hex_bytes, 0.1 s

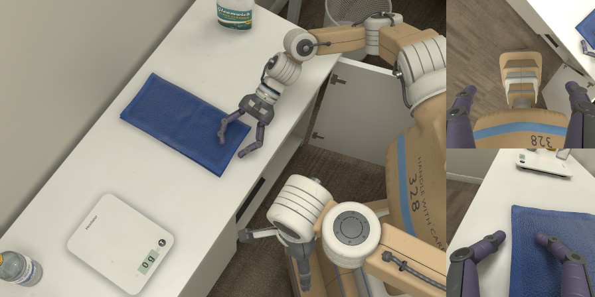R -11 1246 499, -55 52 -65, -81 -15 56, 42, tips 0 -30 147, 0 29 147. L 96 885 176, 7 100 1, -20 0 98, 126, tips 0 75 146, 0 -74 147. Camera 1996, -3 93 37, 100 3 0

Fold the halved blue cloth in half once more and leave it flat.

7F2802807800800800AA28008008008008008007F97FB7FF800800800000800800800800800800
